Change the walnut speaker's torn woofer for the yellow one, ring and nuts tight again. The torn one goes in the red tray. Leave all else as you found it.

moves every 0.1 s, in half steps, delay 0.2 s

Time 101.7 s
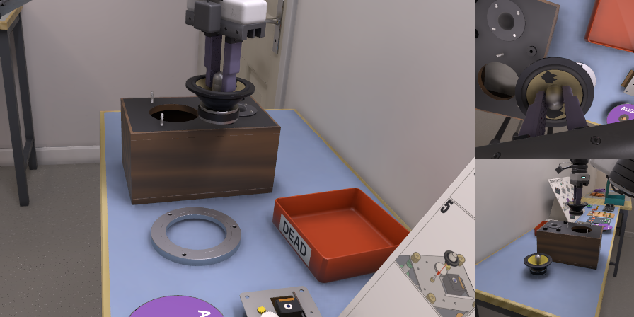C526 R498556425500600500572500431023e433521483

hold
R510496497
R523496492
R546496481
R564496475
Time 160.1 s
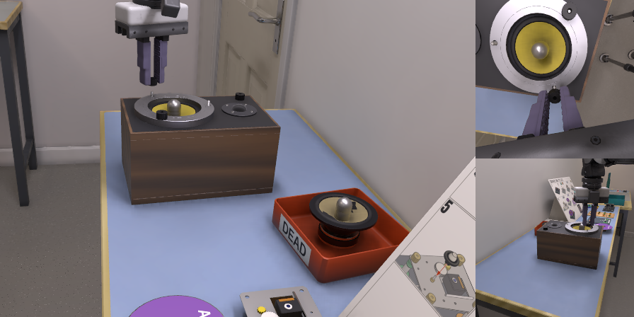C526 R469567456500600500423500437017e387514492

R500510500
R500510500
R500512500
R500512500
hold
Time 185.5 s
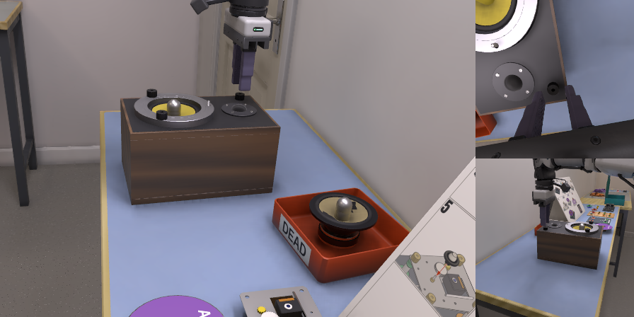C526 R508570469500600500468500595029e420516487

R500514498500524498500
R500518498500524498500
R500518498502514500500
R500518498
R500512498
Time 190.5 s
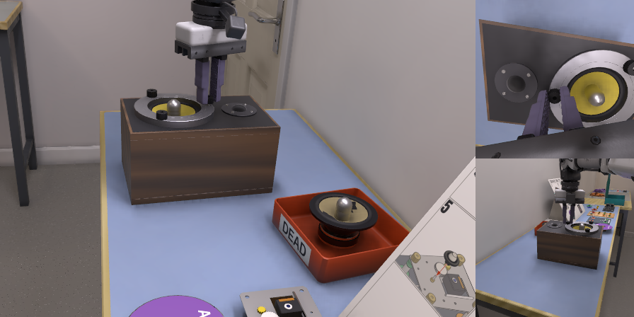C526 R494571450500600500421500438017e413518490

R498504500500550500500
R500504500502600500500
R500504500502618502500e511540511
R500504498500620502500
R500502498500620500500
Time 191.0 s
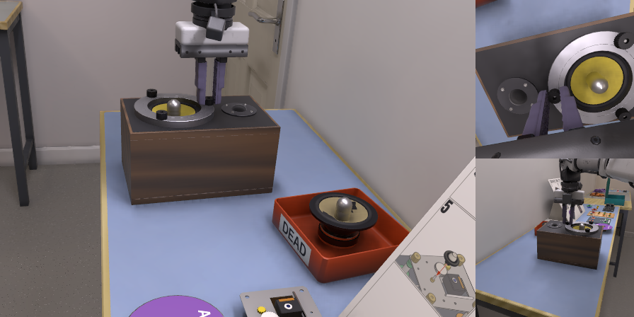C526 R494571450500600500400500491016e415523492

R500502498502620500500
R500502498502622502500e504512502
R500502498500622502500e502504500
R500502498500620502500
R500502498502620500500e500500500
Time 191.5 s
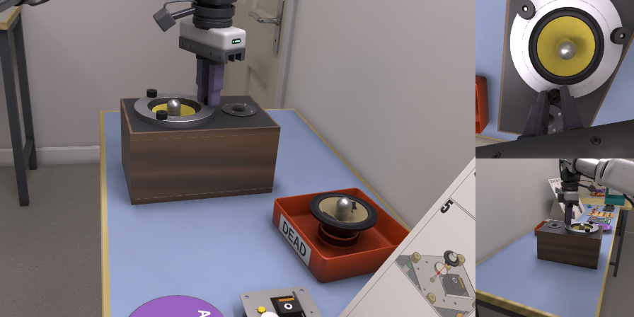C526 R494571450500600500449500586016e416528493

R500502498502620500500e502496498
R500502498502620502500
R500502498502620502500e502496498
R500502496500620502500
R500502496500620500500e504510500
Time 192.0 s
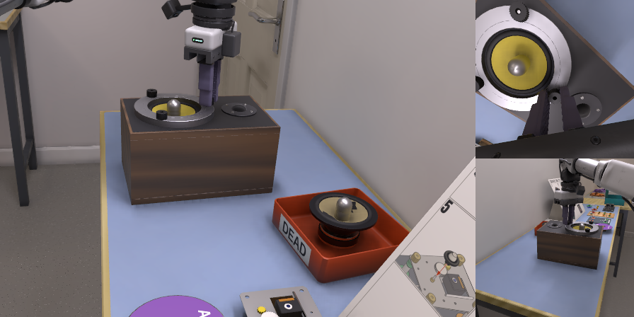C526 R494572450500600501555499583016e416529493

R500502496500620500500e498496500
R500502496500620502500
R500502496502620502500e502494498
R500502496500620502500e500492498
R500502496500620502500
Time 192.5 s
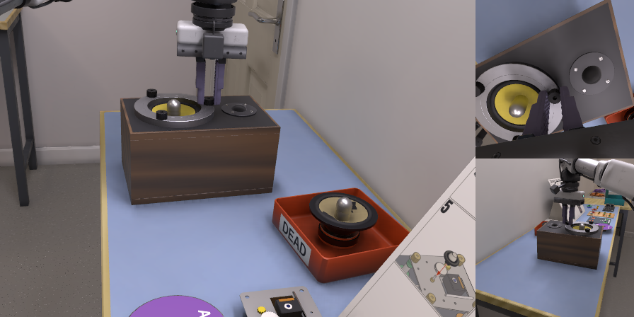C526 R494572450500600501599500486016e416529493

R498502496500620502500e500500500
R498502496500620502500e498496500
R498502496502620502500
R498502496502612500510
R498502496500570500509
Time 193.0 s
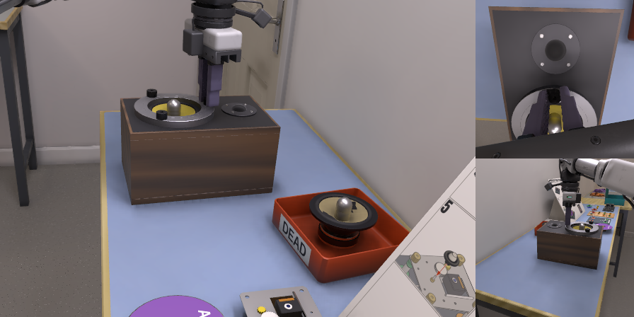C526 R494572450500600500531500405016e416530493

R498502496500526502500
hold
hold
hold
R500498502500492500500
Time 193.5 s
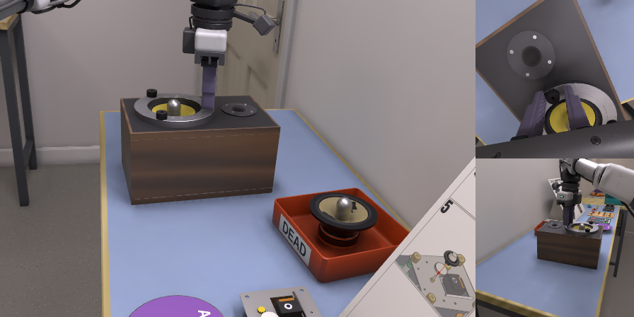C526 R494572450500600500500500400026e417532493

R500500502500450500500
R500500500500406498500
R500500500498386498500
R500500500498380500500
R500500502498380500500
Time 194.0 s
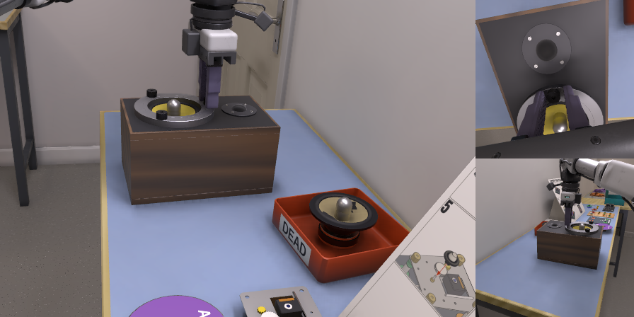C526 R494572450500600500555500416025e416529493

R500500500500382500500e489458491
R500500500500382498500
R500500500500380498500
R500500500498380498500e498494498
R500500500498380498500
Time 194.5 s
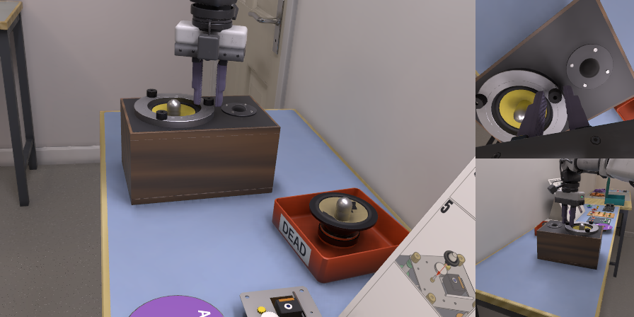C526 R494572450500600501599500513025e414518490

R502502500498382500500e500504502
R500500500498382500500e502502500
R500502500498380498500e500500500
R500500500500380498500e500498500
R500500500500382500500e504504500
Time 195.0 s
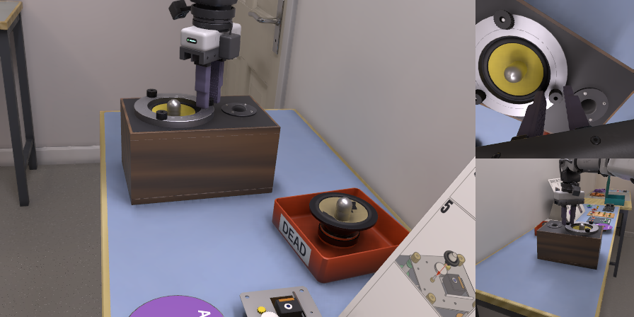C526 R494572450500600500531500595025e413518490

R500500500498382500500e502504500
R500500500498380498500e498494498
R500500500500380498500e500500500
R500500500500380500500e500500500
R500502500498382500500e502508502
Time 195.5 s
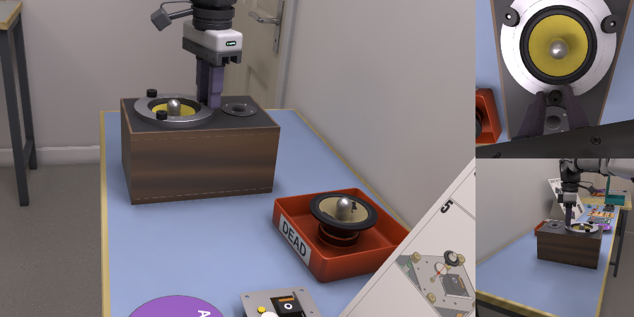C526 R494572450501600500428500569025e413518490

R500500500498382500500
R500500500500388500500e502506502
R500500500500430500500
R500502500500476500500
R500500500500496500500e500506502
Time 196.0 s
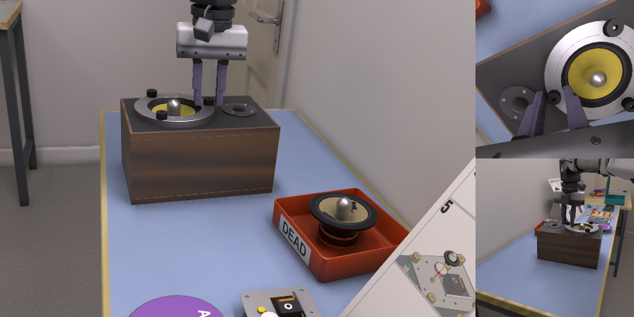C526 R494572450500600500402500480025e414519491

R500500500
hold
R500500500500500500484
hold
hold
hold
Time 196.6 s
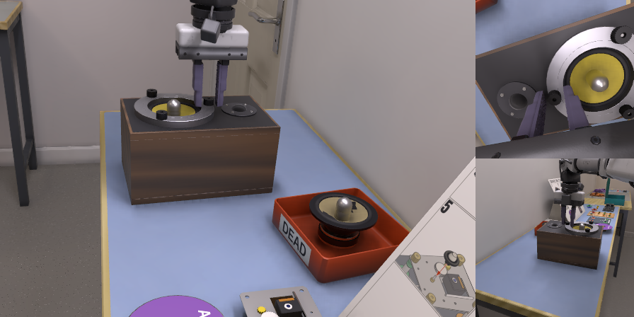C526 R494572450500600500402500478025e414520491

hold
hold
R498500500500510500500
R498500500500550500500
R498500500502594500500
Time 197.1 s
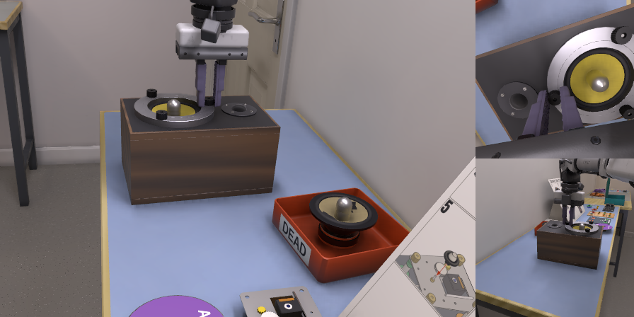C526 R494572450500600500402500481016e414520491

R498500500502616502500
R500500500502620502500e514538507
R500500498500620500500
R500500498500618500500
R500500498502618500500e500500500
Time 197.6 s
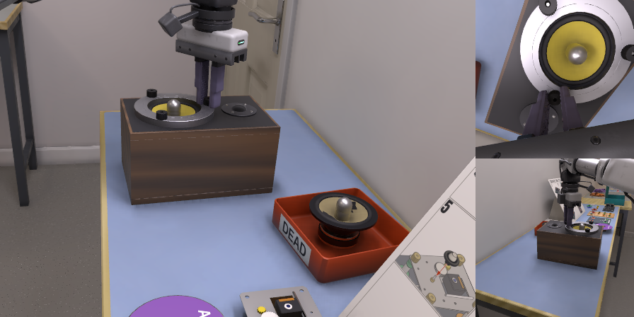C526 R494572450500600500432500573016e416529493

R500500498502620502500
R500500498502620502500e502496498
R500500498500620502500e500492498
R500500498500620500500
R500500496500618500500e500500500
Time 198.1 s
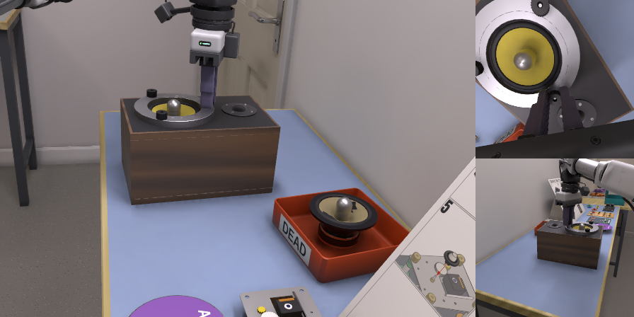C526 R494572450500600500536500593016e416529493

R500500496502618500500e500492498
R500500496502620500500
R500500496502620502500e502496498
R500500496500620502500e500492498
R498500496500620502500
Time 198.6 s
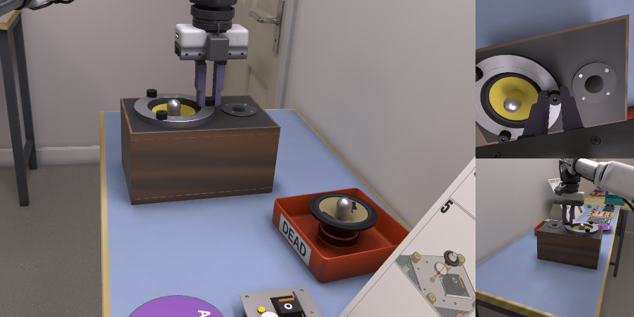C526 R494572450500600501600500509016e416530493

R498500496500620502500e500498500
R498500496500620502500e500492498
R498500496500620502500
R498500496502620502500e502496498
R498500496502610502510
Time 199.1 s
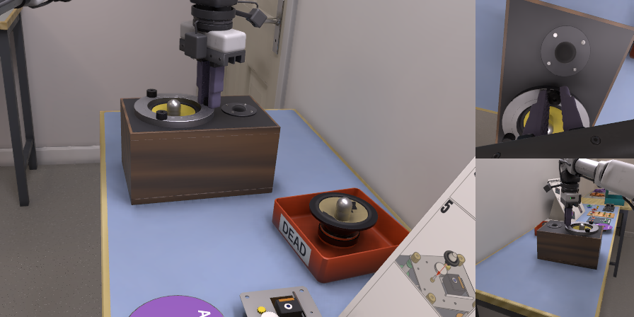C526 R494572450501600500551500414016e416531493

R498500496500568502509
R498500498500526502500
hold
hold
R498500498500498500500
